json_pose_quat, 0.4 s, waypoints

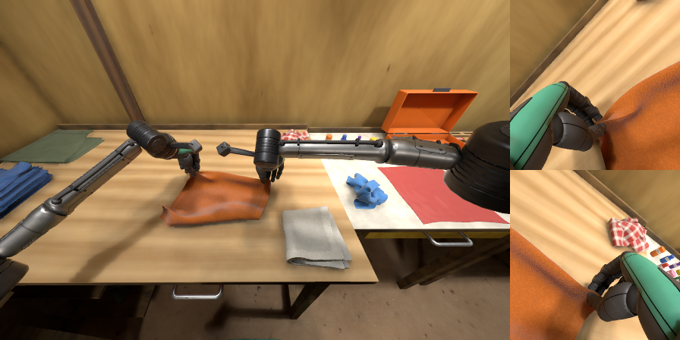R 555 -28 874, 1 0 -100, 98 -18 1, 1, tips 16 44 122, 19 60 125, 4 60 125, -13 55 122, -28 57 109. L 598 210 871, 0 1 -100, -98 17 0, 0, tips 19 -42 123, 20 -59 127, 3 -52 124, -13 -48 122, -28 -50 109. Base. Head 0 32. Camera 164 0 1262, 75 0 -66, 0 -100 0
{"right": {"position": [0.555, -0.028, 0.874], "rotation": [0.003, 0.767, 0.642, 0.001], "gripper": 0.001, "thumb": [0.016, 0.044, 0.122], "index": [0.019, 0.060, 0.125], "middle": [0.004, 0.060, 0.125], "ring": [-0.013, 0.055, 0.122], "little": [-0.028, 0.057, 0.109]}, "left": {"position": [0.598, 0.210, 0.871], "rotation": [0.001, -0.643, 0.766, 0.004], "gripper": 0.000, "thumb": [0.019, -0.042, 0.123], "index": [0.020, -0.059, 0.127], "middle": [0.003, -0.052, 0.124], "ring": [-0.013, -0.048, 0.122], "little": [-0.028, -0.050, 0.109]}, "base": [0.000, 0.000, 0.000], "head": [0.001, 0.551]}

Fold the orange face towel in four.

{"right": {"position": [0.552, -0.027, 0.880], "gripper": 0.000, "thumb": [0.019, 0.069, 0.108], "index": [0.020, 0.041, 0.117], "middle": [0.005, 0.051, 0.121], "ring": [-0.012, 0.055, 0.122]}, "left": {"position": [0.595, 0.211, 0.877], "thumb": [0.020, -0.073, 0.107], "index": [0.020, -0.033, 0.116], "middle": [0.004, -0.046, 0.120], "ring": [-0.013, -0.049, 0.122]}, "head": [0.000, 0.553]}
